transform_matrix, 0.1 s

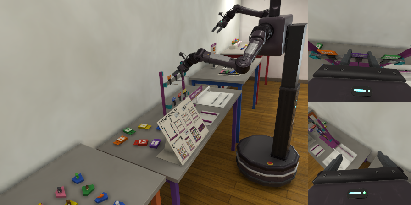R 628 -222 582, 51 54 -66, 75 -66 4, 110. L 601 532 355, 80 10 -59, 12 -99 0, 48. Base. Camera -366 1824 800, 64 -66 -39, -75 -65 -11
right matrix: 0.419 0.749 0.513 0.628 0.517 -0.661 0.544 -0.222 0.747 0.037 -0.664 0.582; gripper: 0.110
left matrix: 0.589 0.122 0.799 0.601 0.070 -0.993 0.100 0.532 0.805 -0.003 -0.593 0.355; gripper: 0.048
base: 0.000 0.000 0.000

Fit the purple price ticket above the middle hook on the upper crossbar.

left matrix: 0.588 0.123 0.799 0.602 0.070 -0.992 0.101 0.532 0.806 -0.004 -0.592 0.355; gripper: 0.064
